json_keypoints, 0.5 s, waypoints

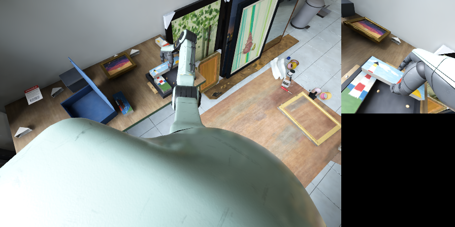R 629 463 74, -19 0 -98, 32 95 -6, 31, tips 19 21 149, 19 88 150, 8 54 76, -13 52 67. Base. Camera 80 36 799, 35 25 -90, 58 -81 0
{"arm": {"points": [651.6, 462.9, 191.8, 621.0, 439.3, 75.4, 637.1, 487.1, 72.4], "thumb": [19.0, 21.5, 148.6], "index": [19.3, 87.7, 149.9], "middle": [8.1, 54.5, 75.8], "ring": [-13.3, 52.1, 67.2]}, "base": [0.0, 0.0, 0.000]}

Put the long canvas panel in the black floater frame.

{"arm": {"points": [651.1, 467.9, 187.4, 621.7, 451.0, 70.9, 633.3, 484.5, 68.6], "thumb": [20.5, 32.6, 146.6], "index": [20.7, 76.6, 148.2], "middle": [8.1, 54.6, 75.9], "ring": [-13.3, 52.2, 67.2]}}
